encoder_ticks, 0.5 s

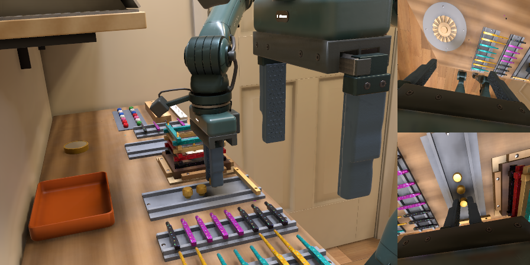R joints 97 24 -120 83 -79 65 55, 510 -124 31, 0 0 -100, 1 -100 0, 17. L joints 111 36 -110 81 -72 86 -138, 533 207 201, 0 0 -100, 0 -100 0, 110. Torso joints 366. Base. Camera 695 470 322, -25 -91 -32, -96 28 -6
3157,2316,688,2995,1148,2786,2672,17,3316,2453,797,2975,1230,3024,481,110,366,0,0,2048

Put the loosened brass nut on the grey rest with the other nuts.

3142,2312,684,2987,1140,2775,2672,9,3316,2453,797,2975,1230,3024,481,110,366,0,0,2048
